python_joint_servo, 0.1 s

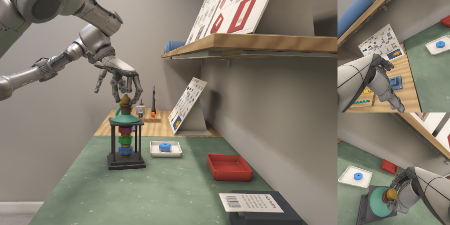R joints 135 56 -109 97 -82 85 -82, 582 -138 228, 0 1 -100, 78 -62 -1, 38, tips 14 24 134, 26 79 136, 7 78 135, -11 43 71. L joints 83 75 -49 124 78 -91 68, 603 250 216, 0 0 -100, -100 -1 0, 104, tips 9 10 133, 25 -112 135, 6 -113 135, -11 -113 131. Torso joints 524. Base. Camera 353 -1077 360, 38 91 -18, 93 -38 3
right.servo_j([2.350, 0.970, -1.910, 1.699, -1.431, 1.477, -1.438])
right.gripper.move(0.038)
right.move_thumb(0.014, 0.024, 0.134)
right.move_index(0.026, 0.079, 0.136)
right.move_middle(0.007, 0.078, 0.135)
right.move_ring(-0.011, 0.043, 0.071)
left.servo_j([1.440, 1.303, -0.862, 2.166, 1.365, -1.592, 1.184])
left.gripper.move(0.104)
left.move_thumb(0.009, 0.010, 0.133)
left.move_index(0.025, -0.112, 0.135)
left.move_middle(0.006, -0.113, 0.135)
left.move_ring(-0.011, -0.113, 0.131)
torso.move(0.524)
base.move(0.000, 0.000, 0.000)

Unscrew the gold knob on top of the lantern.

right.servo_j([2.363, 0.825, -1.988, 1.547, -1.304, 1.680, -1.103])
right.move_index(0.026, 0.078, 0.136)
right.move_ring(-0.011, 0.044, 0.071)
left.servo_j([1.441, 1.303, -0.861, 2.166, 1.367, -1.591, 1.184])
